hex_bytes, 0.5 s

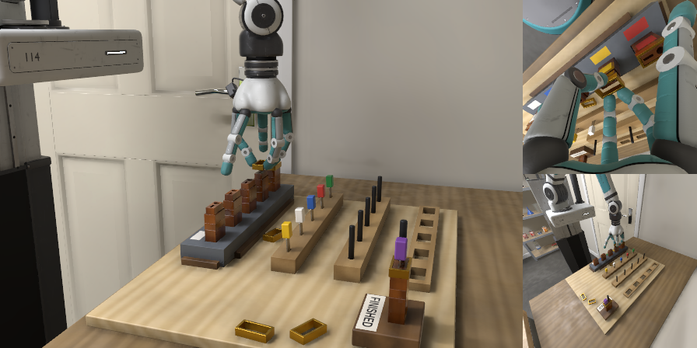R 0 225 980, 0 100 0, 94 0 -33, 20, tips 0 -18 147, 97 -32 142, 11 15 146, -11 14 147, -95 -30 142. Base. Camera 343, 0 25 97, 100 1 0

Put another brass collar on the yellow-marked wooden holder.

7F380985C82F7CF7C5F6A80080080080080080080F7FC8007EF7F37F8800800800800800800
